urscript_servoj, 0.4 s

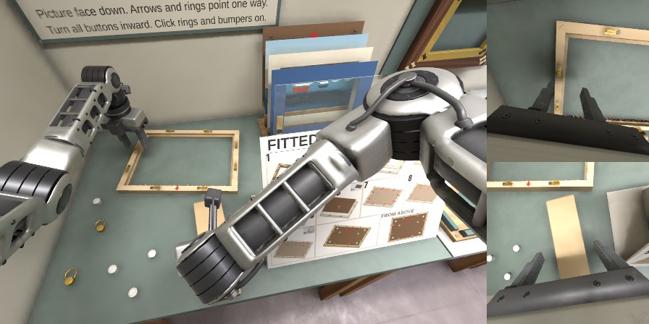R joints 83 -7 -119 116 -136 79 116, 275 83 73, 42 16 -89, 35 -94 0, 96. L joints 48 24 -15 52 28 -97 -7, 554 368 60, 1 0 -100, -6 -100 0, 49. Torso joints 484. Base. Head 5 50. Camera 117 7 532, 64 6 -77, 9 -100 0
servoj([1.4476, -0.1281, -2.0789, 2.0282, -2.3683, 1.3792, 2.0300]) # right
rq_move(33) # right
servoj([0.8369, 0.4264, -0.2666, 0.9066, 0.4908, -1.6928, -0.1301]) # left
rq_move(141) # left
set_torso([0.484])
set_base([0.000, 0.000, 0.0000])
set_head([0.0872, 0.8715])

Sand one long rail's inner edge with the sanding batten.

servoj([0.8290, 0.4422, -0.2306, 0.8976, 0.4743, -1.6904, -0.0236]) # left
